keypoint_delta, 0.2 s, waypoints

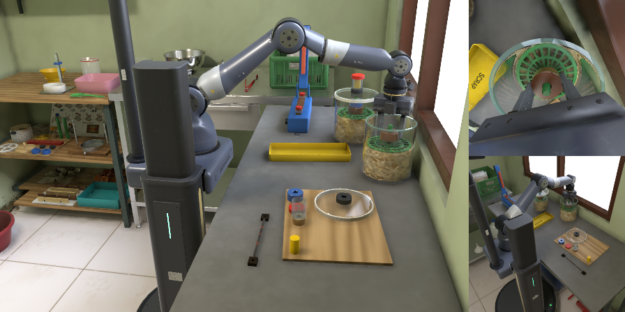R 475 535 1307, -1 100 0, 84 1 -54, 53. Base. Camera 681, -2 41 91, 100 5 0

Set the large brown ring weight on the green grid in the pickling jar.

R499515499509499494492499504 B500500500
